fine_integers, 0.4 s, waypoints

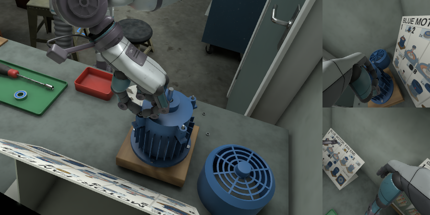R 682 -70 364, 0 0 -100, 100 0 0, 119, tips 21 -14 152, 30 130 154, 6 130 155. L 719 323 178, 1 6 -100, -18 -98 -6, 0, tips 23 -46 133, 27 -71 136, 9 -55 79. Base. Camera 1102 328 621, -68 6 -73, -3 99 12
68199,-7048,36398,22217,22207,-8,11900,2126,-1355,15192,2996,12958,15361,573,13027,15451,71859,32324,17817,-30696,2820,-110,0,2342,-4640,13294,2694,-7056,13628,877,-5515,7948,0,0,0

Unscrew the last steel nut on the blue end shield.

68250,-6986,36433,22217,22212,5,11900,2125,-1353,15192,2996,12954,15362,572,13023,15453,72066,32131,17817,-30623,-208,51,0,2533,-5421,12922,2901,-6163,13093,878,-5472,7962,5,-2,-5
